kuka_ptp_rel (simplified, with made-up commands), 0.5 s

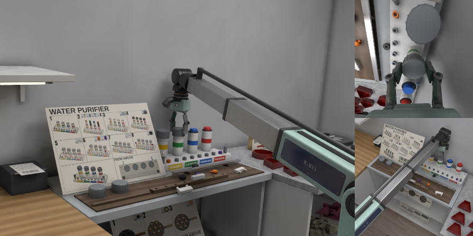R joints 11 102 259 259 0 -101 67, 992 -181 143, 0 0 -100, 98 21 0, 54. Torso joints 546. Base. Camera -327 943 495, 75 -64 -17, -64 -77 6

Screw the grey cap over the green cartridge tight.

PTP_REL {A1 0.01, A2 -0.02, A3 -0.1, A4 0.0, A5 0.02, A6 0.01, A7 -8.98}
GRIP(64.4)
